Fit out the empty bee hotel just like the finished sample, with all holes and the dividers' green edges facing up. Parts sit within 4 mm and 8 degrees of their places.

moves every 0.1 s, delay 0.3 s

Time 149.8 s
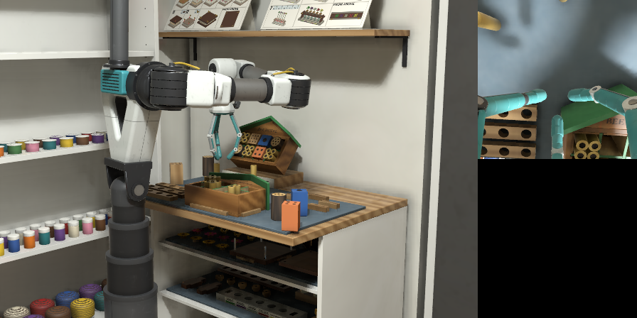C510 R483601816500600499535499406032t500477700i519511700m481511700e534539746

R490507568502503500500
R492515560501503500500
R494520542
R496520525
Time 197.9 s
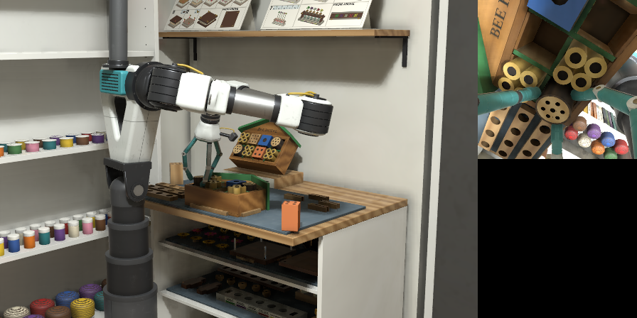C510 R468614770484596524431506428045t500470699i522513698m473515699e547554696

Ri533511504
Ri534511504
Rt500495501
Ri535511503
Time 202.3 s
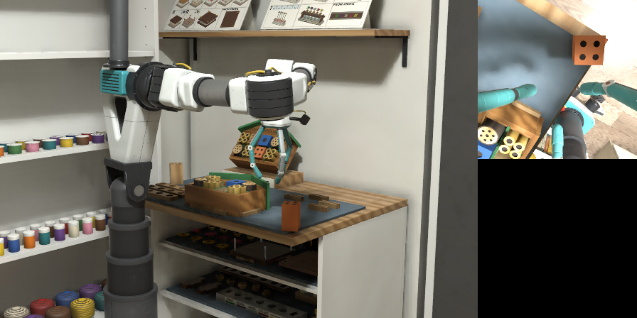C510 R526599710496600505432501427062t500463699i533519699m468519699e512533619

R509525490497500498500
R502516496
hold
hold
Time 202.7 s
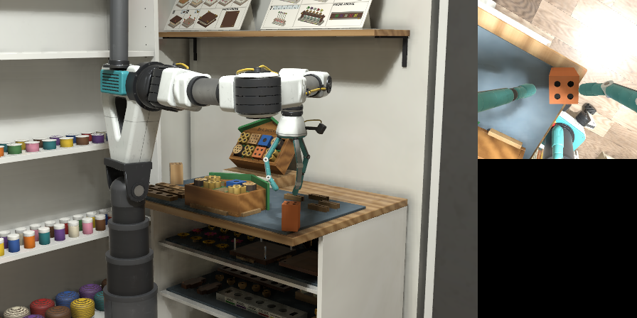C510 R535607701499600501431500427062t500463699i533519699m468519699e508533616

R498500500500500499500
hold
hold
R498504498
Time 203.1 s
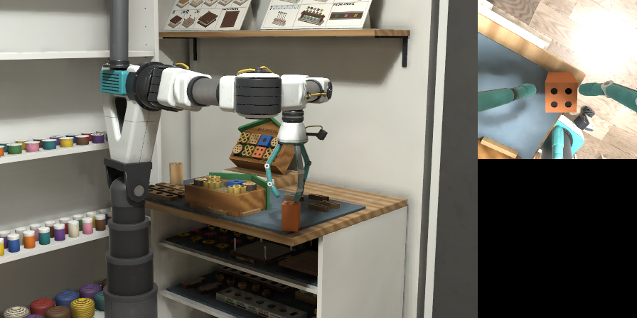C510 R535609700500600500431500427062t500463699i533519699m468519699e508533616

R498510497
R498514496
R498515498t500502500i498499500m502499500
R499512499t500504500i496498500m504497500
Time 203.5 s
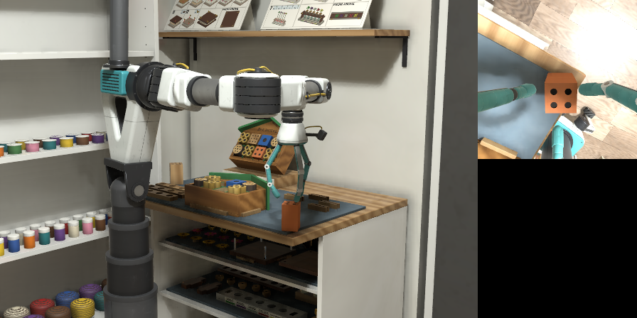C510 R535611700500600500431500427062t500463699i533519699m468519699e507533616

Rt500504500i496498500
Rt500504500i496498500m504497500
Rt500504500i496498500m504498500
Rt500504500i500499500m504498500
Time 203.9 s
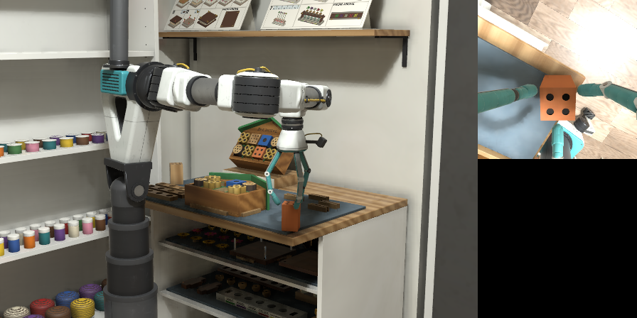C510 R535615699500600500431500427055t500466699i530517699m471517699e507533616

Rt500500501i501500500m504498500
Rt500499500m504498500
Rm504498500
Rt500504499i496498499m503498499
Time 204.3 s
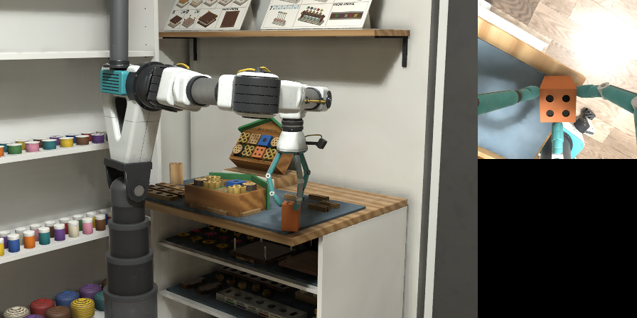C510 R535615699500600500431500427050t500469700i529517700m475515699e507533616

Rt500509498i490494498m508495498
Rt500513497i484491496m513492496
Rt500513497i484490496m515491495
hold
R499492500
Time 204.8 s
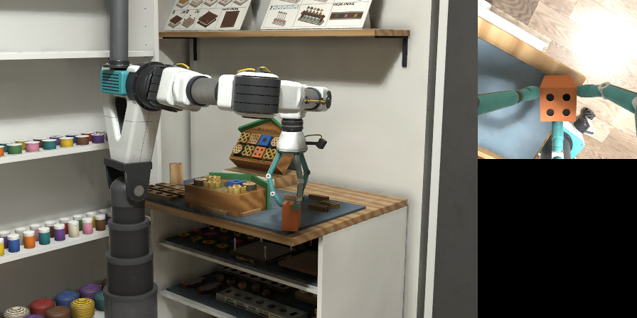C510 R535615699500600500431500427046t500470699i528517699m477513699e507533616

R498482501500501500500
R498464502500503500500m514492496
R496447504500505500500
R491434509500508500500
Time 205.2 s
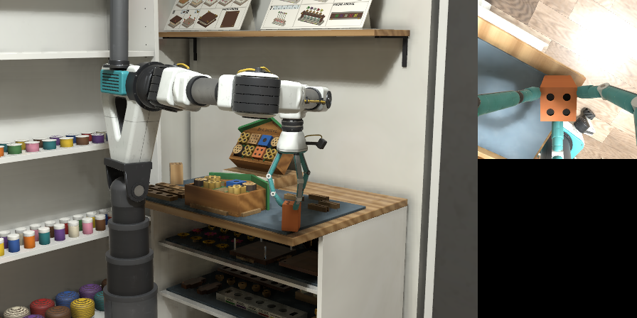C510 R535615699500600500431500427045t500471699i527517699m478513699e507532616

R484430516500510500500
R474436528500511500500
R465447539499512500500
R456464549499512500500
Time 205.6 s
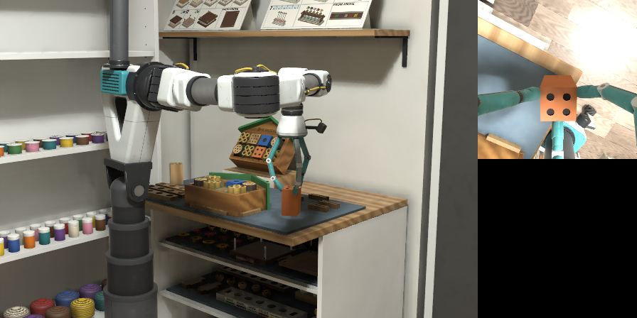C510 R534599701500600500427500432045t500471699i527516699m478513699e508532617

R451478555499512500500
R448489558500512500500e555504564
R447494559500512500500e553500572
R446497558500512501500
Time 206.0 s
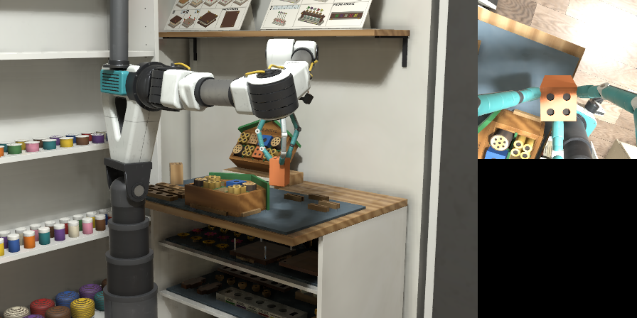C510 R523584713501600500419500442045t500471699i527516699m479513699e524534630

R446499559500512501500
R446503558500512501500
R447509557500512501500
R454522549500512500500
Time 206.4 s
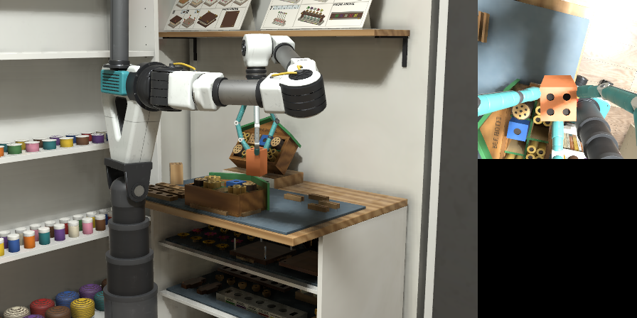C510 R507582731501600500412501453045t500471699i527516699m479513699e541534658

R463534539500511500500
R475537524501509500500
R486531512501506501500i485489496m514493496
R493519504
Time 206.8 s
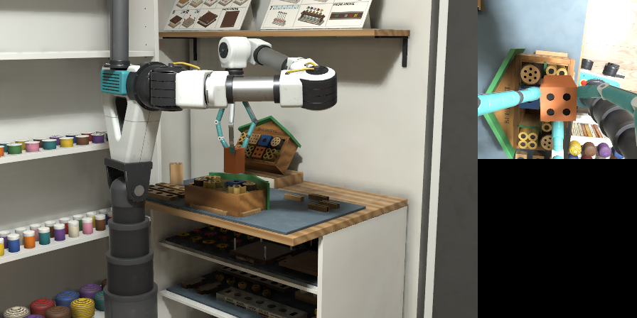C510 R492586748501600499407500464045t500471699i527516699m479513699e548535688

R497509501
hold
hold
hold
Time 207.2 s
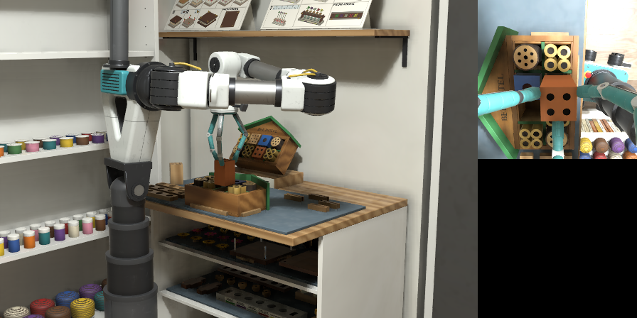C510 R487596752500600499404500470045t500471699i528516699m479513699e548540692

R498499501
R498501502499501499500i484490495m513492496
R498503503497502499500
R498505503
R498505502
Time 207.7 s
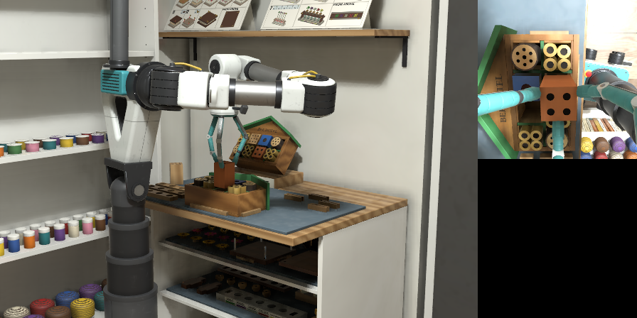C510 R487597753500600500404500471045t500471699i528516699m479513699e548540692

R499506501
R499506500
R499505500
R498503500
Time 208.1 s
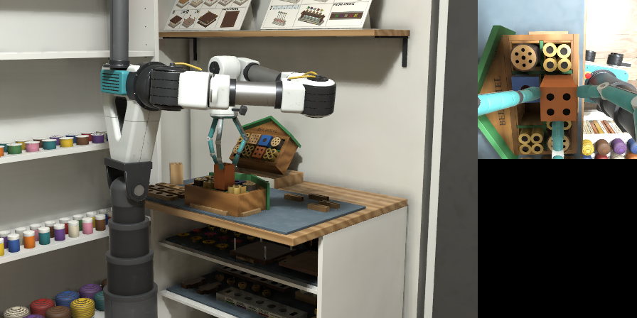C510 R487598753500600497404499472044t500471699i528516699m479513699e548541694

hold
hold
hold
R499504500
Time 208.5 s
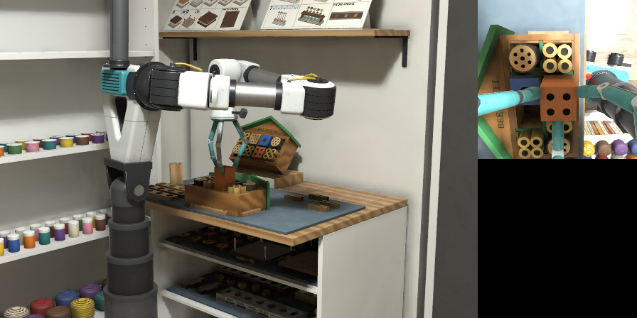C510 R487600753500600497404499472044t500471699i528516699m479513699e548542694

R499510500
R499518500e499508491
R498522500
R498521500
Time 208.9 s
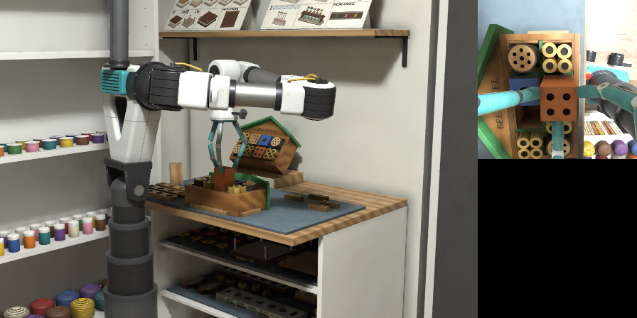C510 R487602753500600497404500472044t500471699i528516699m479513699e548543694

R498518500t500509498i488493497m510495497
R499511501t500503499i496498499m503498499
R498506500t500499500i501500500m499500500
R498502501t500499500i501500500m499500500
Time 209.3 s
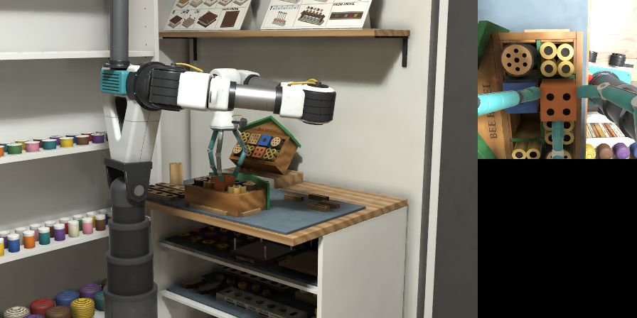C510 R487609753500600497404500472045t500471699i528516699m479513699e548546693

Rt500498500i502500500m499501500
Rt500497500i502501500m498502500
Rt500495500i503502500m496502500
Ri501501500
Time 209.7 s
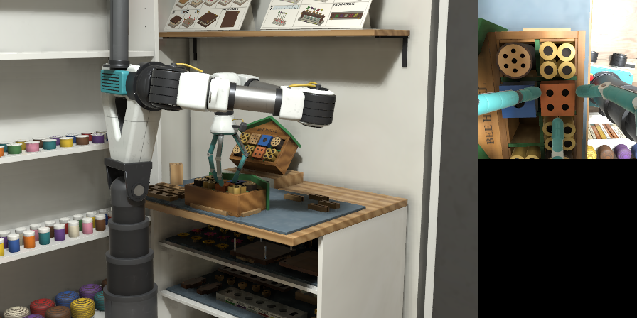C510 R487610753500600497404500472048t500470699i529517699m477513699e548547692

Rt500496500m498501500
hold
hold
R499493501
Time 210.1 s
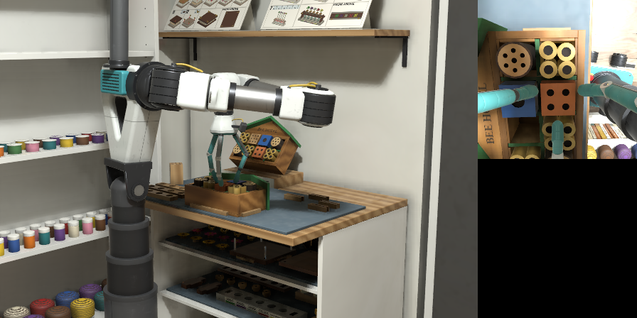C510 R487611753500600497404500472055t500465699i531518699m474516699e548547692

R497487504500501500500
R490485519500503500500t500501500m497502500
R481488536500507500500t500499500i502501500m494503500
R474492553500509501500t500499501
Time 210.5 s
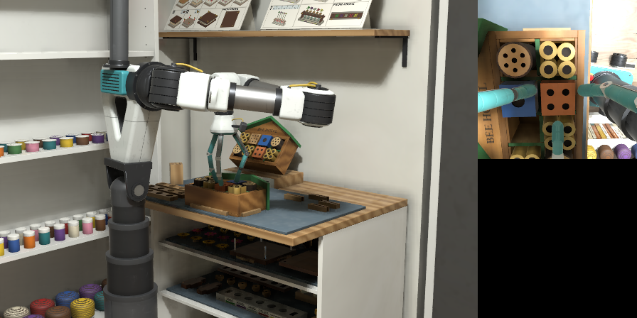C510 R487609753500600497404500473056t500463699i531518699m474516699e548546693

R470495563501511501500m496502501
R467497567502512501500e486500572
R466498568502513501500e482499569
R466499568502513501500
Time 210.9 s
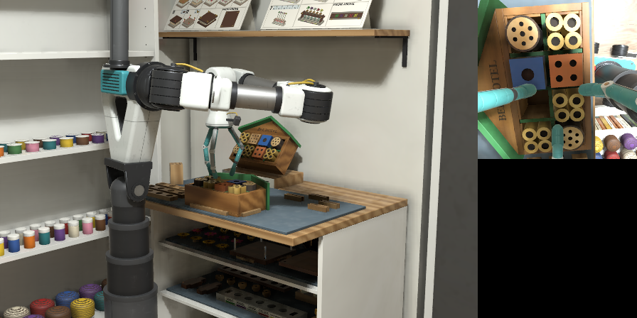C510 R481606767499600497402499480062t500462699i533519699m468519699e547546711

R467499567502512501500
R467500567502512501500
R467499567502512501500
R466499568502513501500
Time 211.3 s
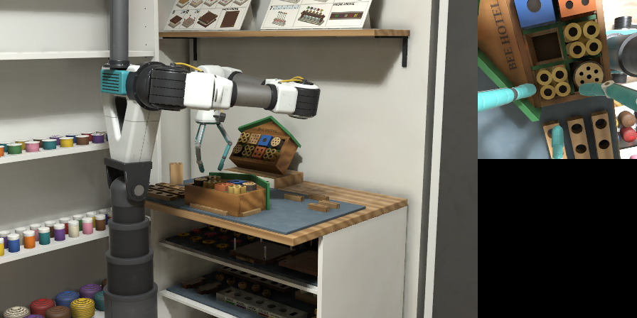C510 R471606788498600498400498494063t500462700i533519699m467519700e540546734

R466499568502513501500
R466499568502512501500
R467500568503512501500
R467500568503512501500
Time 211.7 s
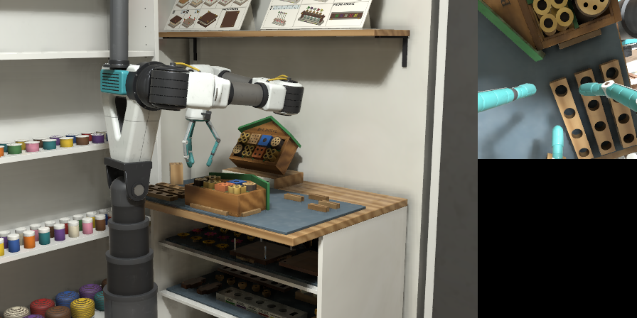C510 R460606810497600500400497508063t500462700i533519699m467519700e529545753

R467500567503512501500
R468501564502512501500
R471504559502511501500
R477507546502509501500
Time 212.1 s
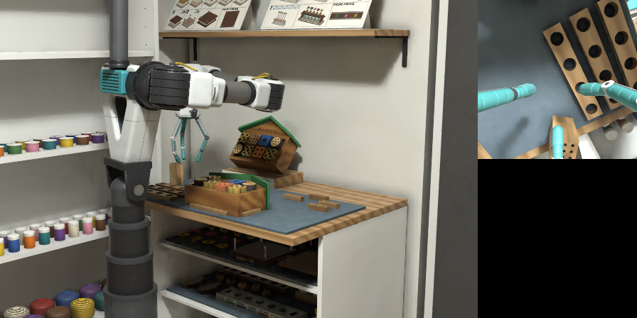C510 R450606831496600502402495521063t500462700i533519699m467519700e515544767

R484509532502507500500
R491507517502504500500
hold
hold
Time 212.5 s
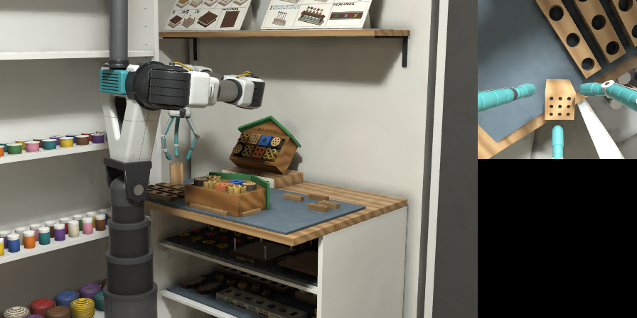C510 R442608847495600503405494531063t500463700i533519699m467519700e502544777

hold
hold
hold
hold
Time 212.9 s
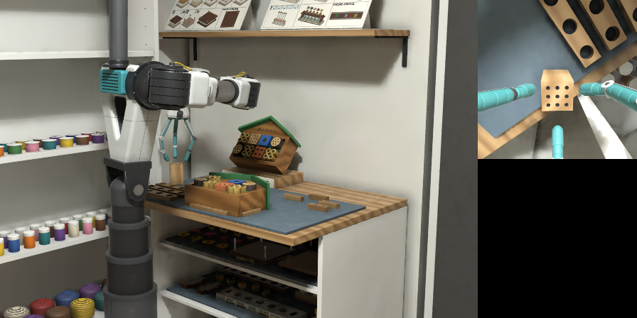C510 R441609849495600504406494533063t500463700i533519699m467519700e501544778

R500499498
hold
hold
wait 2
R499505499
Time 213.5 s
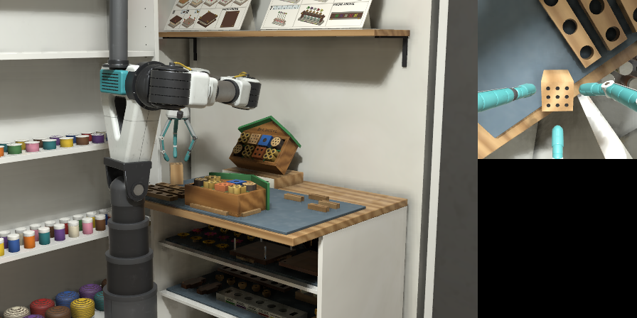C510 R441609849495600504406494533063t500463700i533519699m467519700e501545777

R499512499
R499517498
R499517499t500503500i498499500m503498500
R499513499t500505500i496498500m505497500
Rt500505500
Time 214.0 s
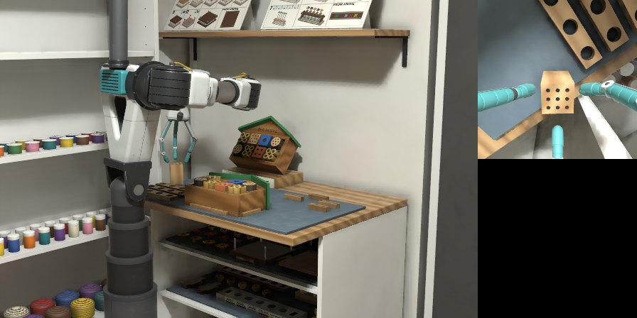C510 R441612849495600504406494533063t500463700i533519699m467519700e501546777

Rt500505500i496498501m505497500
R499501499t500505500i496498500m505497500
Rt500505500i496497500m505497500
Rt500500499i500499500m505497500
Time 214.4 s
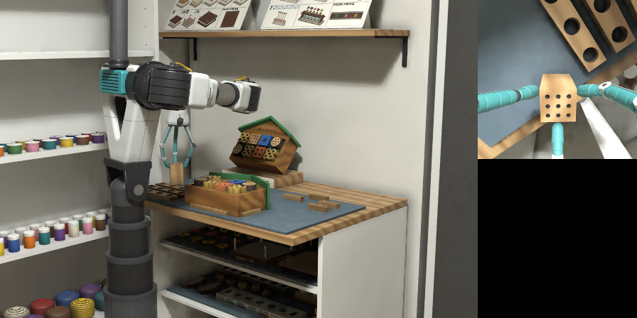C510 R441616849495600504406494533053t500468700i529517699m472516700e501548777

Rt500502499i498498499m502498499
Rt500507498i492494498m508495497
Rt500513497i485491496m513493496
Rt500515497i483490496m516491496
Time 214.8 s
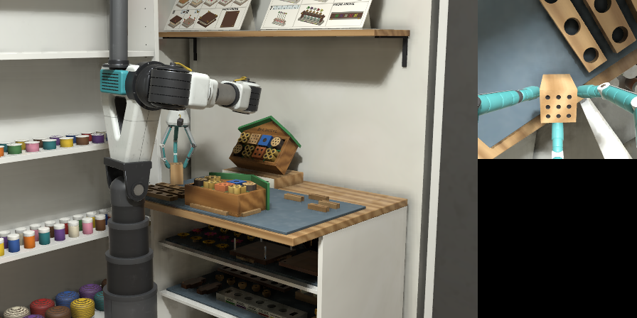C510 R441616849495600504406494533049t500469699i528517700m476514700e501548777

Rm515491496
Rt500513497i484489495
R499498500i484488495
R499492500
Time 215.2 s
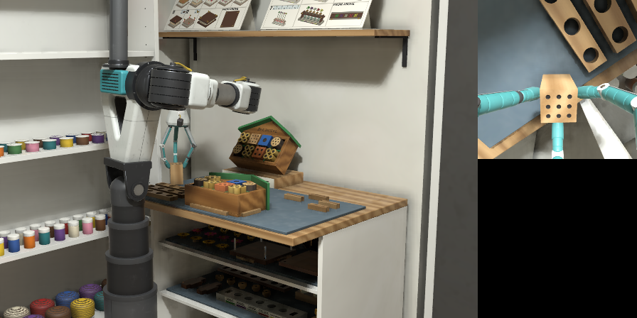C510 R441616849495600504406494533045t500471699i527517699m477514699e501548777

R499484499
R500468498500497501500
R502454494500495500500
R509445484500491500500
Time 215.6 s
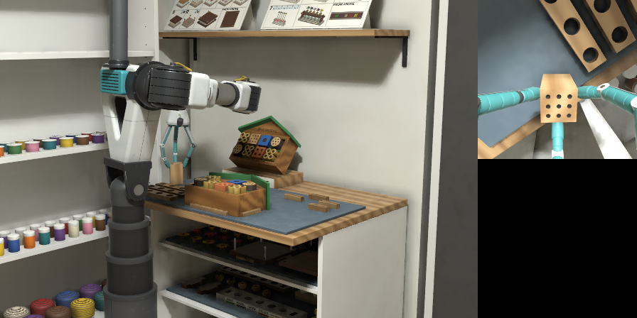C510 R441614849495600504406494533045t500471699i527517699m477513699e501547777

R515445471500489500500
R523455457500487500500
R530467447500487500500
R534481441499487500500i485487495m515492495
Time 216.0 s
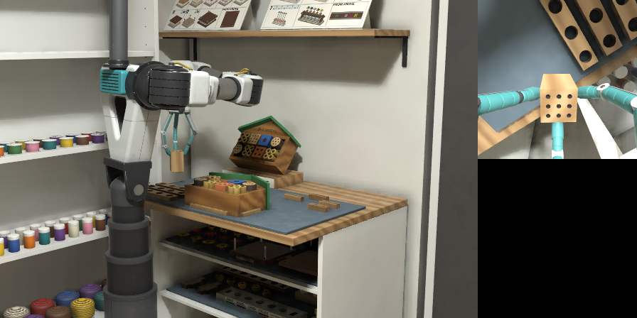C510 R443599845494600504403493525045t500471699i527517699m478513699e505540775

R536490437499487499500e546506456
R536496436499487499500e546501451
R536498435499487499500e545494446
R536499435499487500500i484489495m513492496e543492442
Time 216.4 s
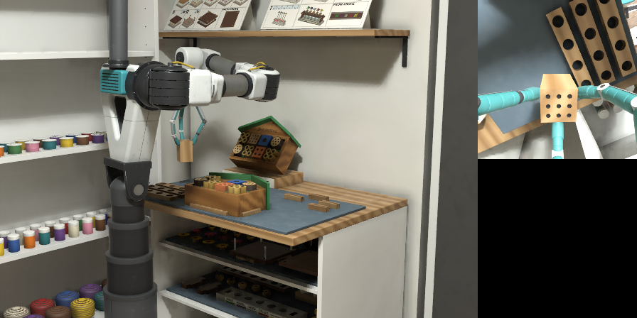C510 R453591828494600504401493511045t500471699i527516699m478513699e520537764

R535499435498487500500e539497441
R535500436498487500500
R535499437499487500500
R535499437499486500500
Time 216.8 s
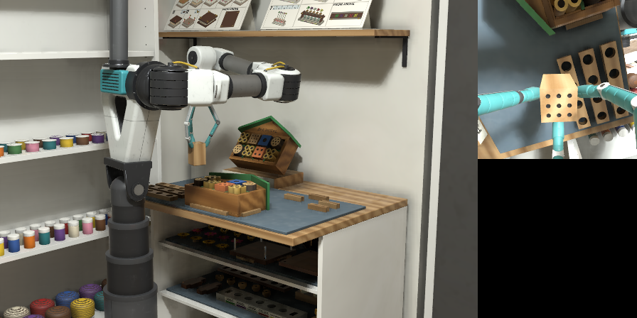C510 R465591808494600503400494497045t500471699i528516699m478514699e534536746

R535499437499486499500
R534500439499487499500
R530501444499489499500
R522504457499491500500
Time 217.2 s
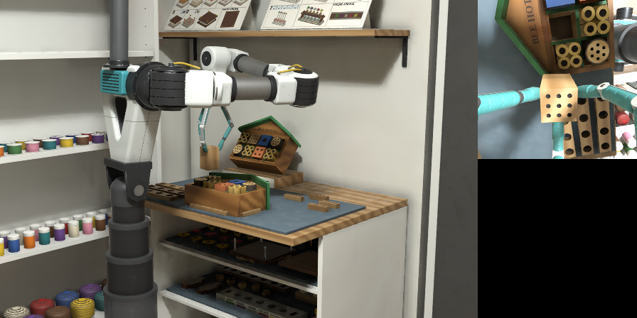C510 R477591788493600502402494483045t500471699i528516699m478514699e544538726

R514506471
R507505485499496500500
hold
R500500499499499499500
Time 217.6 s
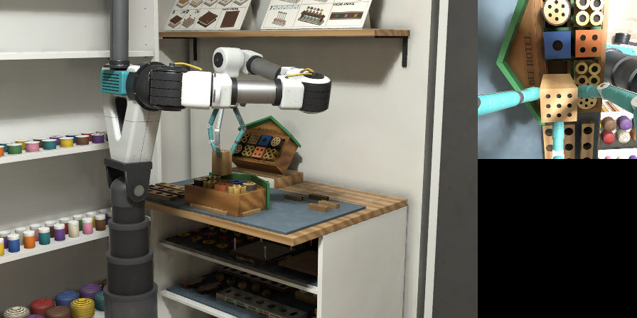C510 R486592772493600501404494472045t500471699i528516699m478514699e548540707

Ri483488495m512491496
hold
hold
hold
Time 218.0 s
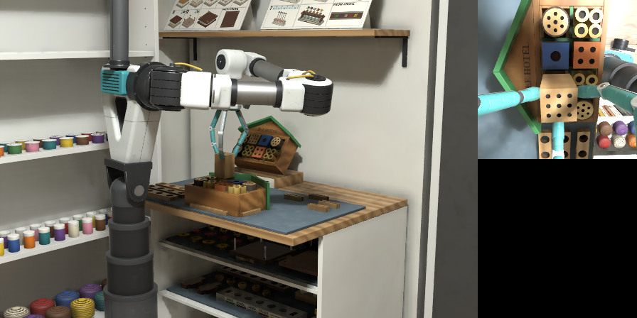C510 R487593771494600500405494470045t500471699i528516699m478513699e548540706

hold
R498499501
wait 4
R498501501
R498504501
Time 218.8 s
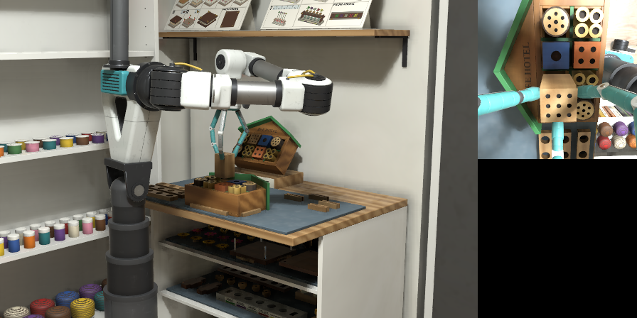C510 R487593771494600500405494471045t500471699i527516699m478513699e548540706

R498506501
R498506501499500500500
R498506501t501512498m512492497
R498507501
R498507501499501499500
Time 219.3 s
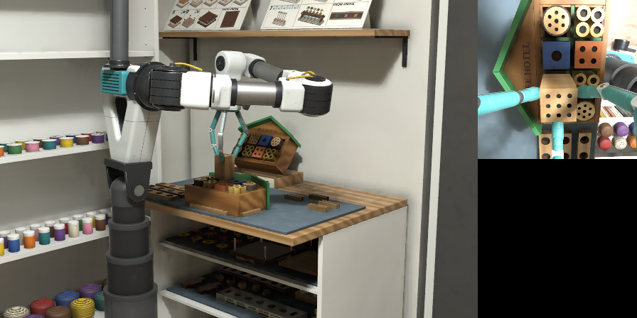C510 R487595771494600500405494471045t500471699i527516699m478513699e548541706

R498507501t501513497i482487494m512493496
R498506501
R498506501
R499506501t501513497i484488495
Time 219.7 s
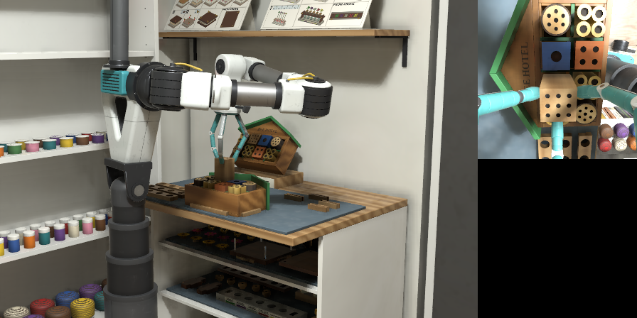C510 R487598771494600499404494471045t500471699i527516699m478513699e548542707

R499507500
R499506500
hold
hold
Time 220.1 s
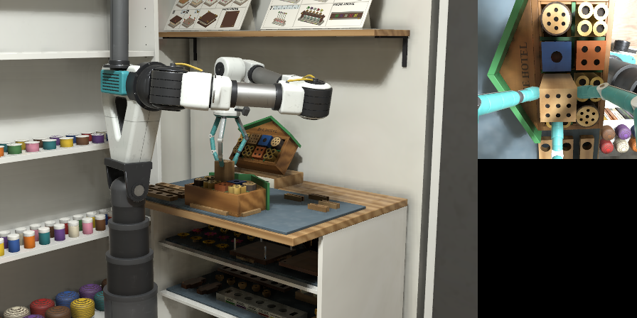C510 R487600772495600499404495471045t500471699i527516699m478513699e547544707

hold
hold
R498504500
R498510500
R498518500
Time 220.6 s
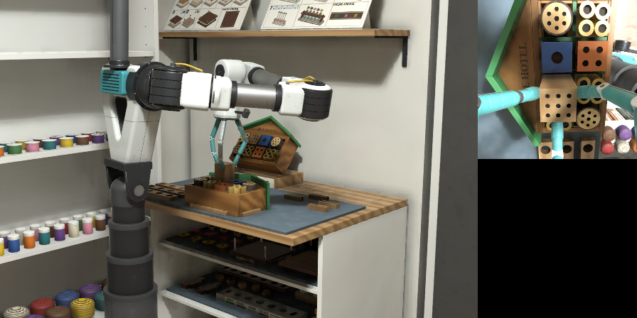C510 R487601772495600499404495471045t500471699i527516699m478513699e547544707

R498522500
R499521500
R498518500t501510498i488490497m508495498
R499511500t500503499i496497499m503498499
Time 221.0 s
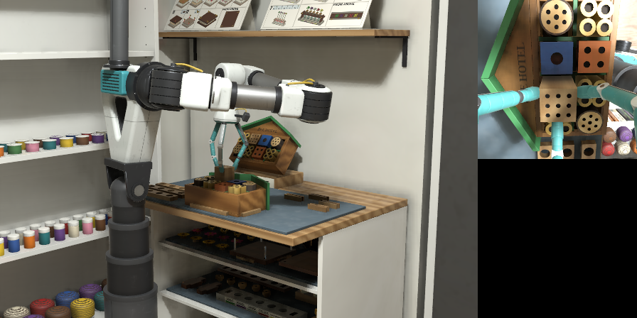C510 R487606772495600499404495471045t500471699i527516699m478513699e547547706

R498506500t500499500i501500500m499500500
Rt500499500i501501500m499501500
Rt500498500i501501500m499501500
Rt500498500i502501500m498501500
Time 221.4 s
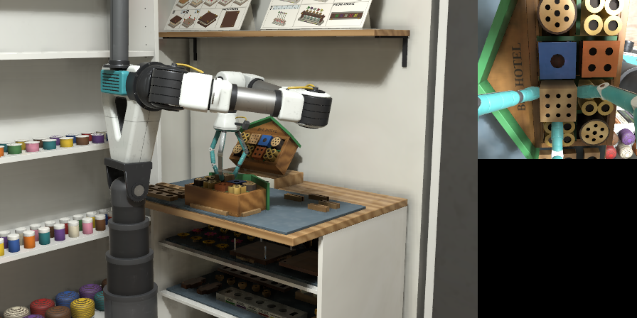C510 R487611771495600499404494471047t500470699i528517699m477513699e547550706

R499499501t500496500i504502500m494503500
Rm493504500
Rt500497500i504502500
Ri503502500m495503500
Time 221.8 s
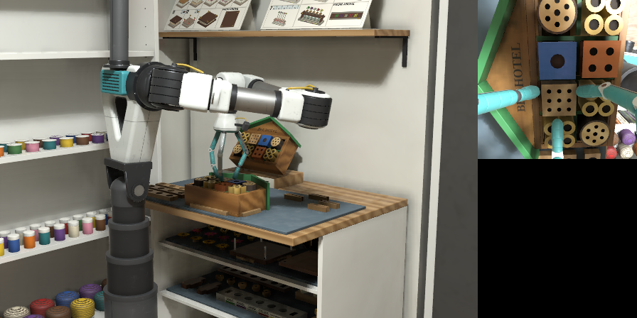C510 R487611771495600499404495471052t500467699i530517699m474515699e547550706

Ri503502500m495503501
Rm494503501
R498495500m494503501
R498489500i503502501m493503501
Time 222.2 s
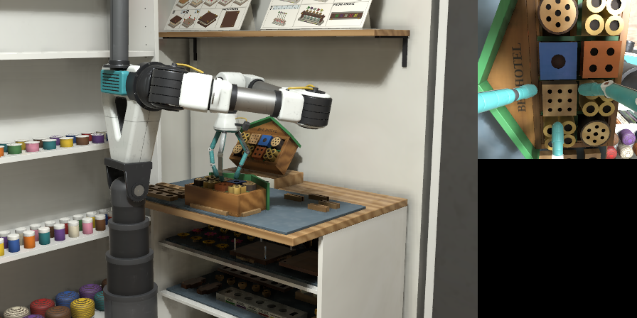C510 R487611772495600499404495471058t500464699i533518699m472517699e547550706

R498476500i502502501m493503501
R499463499500500499500t500497500i501501500
R500450496500500498500t500491500i505503500m495503500e503469500
R501442493t500486500i509505500m491505500e503453495
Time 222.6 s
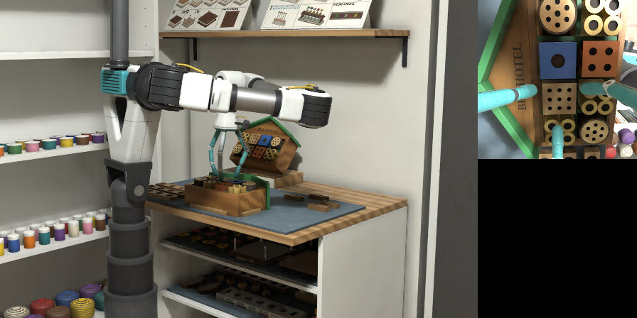C510 R487608772495600499404495471065t500464699i535520700m466520700e547548706

R506441484500500497500t500488500m491505500e503450483
R510445474e503458467
R515461464501500498500e501475452
R518478458501500498500
